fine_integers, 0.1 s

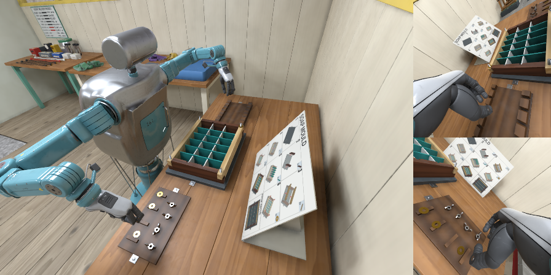R 354 -456 105, 0 1 -100, 99 14 0, 20, tips 16 23 106, 17 71 107, 6 44 74. L 425 335 171, 0 0 -100, -82 57 0, 18, tips 15 -30 124, 21 -63 126, 4 -63 125. Base. Camera 726 -631 660, -33 71 -63, 93 37 -7
35416,-45607,10513,-20580,-23695,-96,1979,1649,2257,10648,1678,7099,10739,611,4374,7402,42495,33512,17072,14497,-27852,-15,1801,1518,-3021,12436,2082,-6317,12555,413,-6328,12485,0,0,0

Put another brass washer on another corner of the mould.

35169,-46121,6467,-20693,-23604,28,1982,1645,2252,10646,1674,7104,10734,613,4347,7334,42480,33512,17000,14497,-27854,-31,1830,1537,-3038,12435,2086,-6370,12552,415,-6333,12482,-2,-11,0
